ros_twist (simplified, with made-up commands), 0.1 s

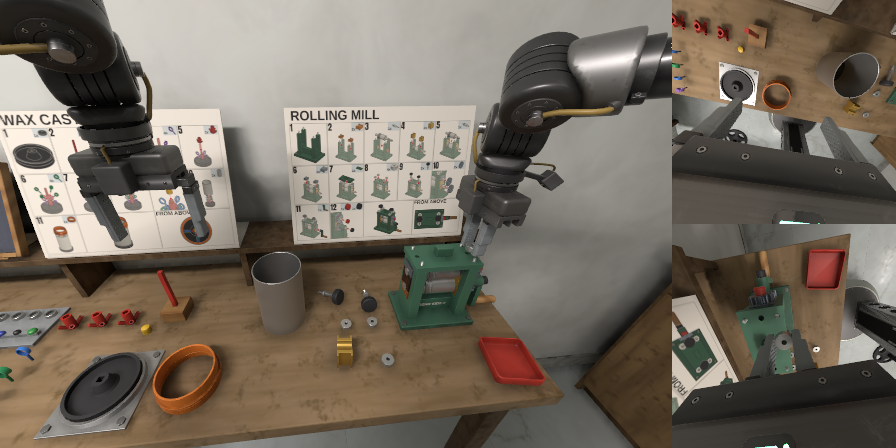R 500 -307 216, 0 0 -100, -100 -7 0, 22. L 486 226 293, 0 0 -100, 0 -100 0, 110. Base. Camera 140 -10 498, 85 -8 -52, -10 -100 0

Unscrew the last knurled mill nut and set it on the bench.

right_twist: {linear: {x: -0.065, y: 0.236, z: 0.036}, angular: {x: -0.01, y: -0.01, z: -1.31}}
right_gripper: {position: 0.012}
left_twist: {linear: {x: 0.000, y: 0.000, z: 0.000}, angular: {x: 0.00, y: 0.00, z: 0.00}}
left_gripper: {position: 0.110}
cmd_vel: {linear: {x: 0.000, y: 0.000}, angular: {z: 0.00}}
